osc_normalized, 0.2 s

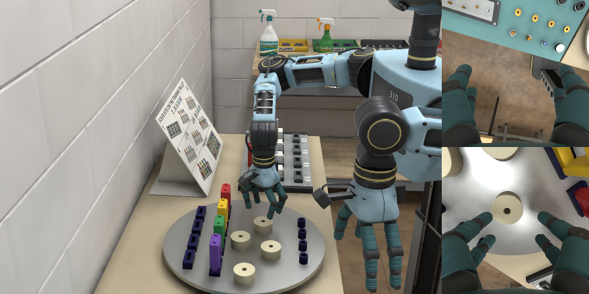R 378 -136 86, -2 -2 -100, 58 -81 1, 59, tips 19 -38 131, 19 37 131, -19 38 131, -19 -38 131. L 359 443 338, 0 0 -100, 0 -100 0, 112, tips 19 66 131, 19 -66 131, -19 -66 131, -19 66 131. Base. Camera 688 1088 843, -14 -90 -42, -99 16 -2

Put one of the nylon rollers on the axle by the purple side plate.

[0.011, 0.043, -0.017, 0.005, -0.003, -0.016, -0.06, 0.000, 0.000, 0.000, 0.000, 0.000, 0.000, 0.000, 0.000, 0.000, 0.000, 0.000, 0.000, 0.000, 0.000, 0.000, 0.000, 0.000, 0.000, -1.00, 0.000, 0.000, 0.000, 0.000, 0.000, 0.000, 0.000, 0.000, 0.000, 0.000, 0.000, 0.000, 0.000, 0.000, 0.000]
